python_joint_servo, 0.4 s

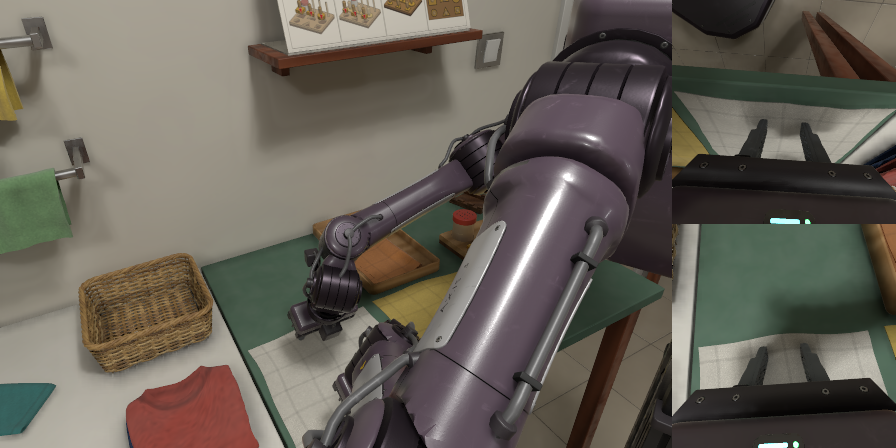R joints 44 -13 -80 52 -50 -78 -31, 474 115 18, 48 -25 -84, -45 -89 1, 44. L joints -3 70 -57 124 -9 -40 62, 308 199 16, 39 -20 -90, 45 89 0, 44. Torso joints 818. Base. Camera 17 622 648, 53 -68 -51, -80 -59 -4
right.servo_j([0.773, -0.234, -1.393, 0.907, -0.866, -1.360, -0.538])
right.gripper.move(0.044)
left.servo_j([-0.050, 1.221, -0.990, 2.161, -0.162, -0.701, 1.080])
left.gripper.move(0.044)
torso.move(0.818)
base.move(0.000, 0.000, 0.000)

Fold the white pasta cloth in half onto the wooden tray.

right.servo_j([0.773, -0.233, -1.402, 0.906, -0.857, -1.353, -0.536])
left.servo_j([-0.049, 1.216, -0.991, 2.152, -0.164, -0.698, 1.078])
